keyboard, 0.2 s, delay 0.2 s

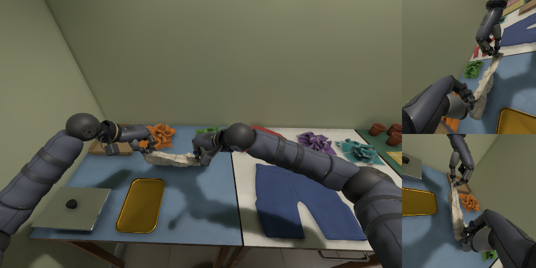R -1 473 377, -8 99 8, -69 -11 71, 0, tips 14 40 125, 27 48 125, 5 50 126, -10 43 56, -22 42 51. L -198 455 396, 9 99 8, -71 12 -69, 0, tips 16 -44 122, 23 -57 125, 5 -54 124, -10 -43 55, -22 -42 51. Base. Head 0 43. Camera 634, 0 68 73, 100 0 0

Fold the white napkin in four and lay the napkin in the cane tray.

R> d14 r15 s1 i1 j1 L> d11 r13 s3
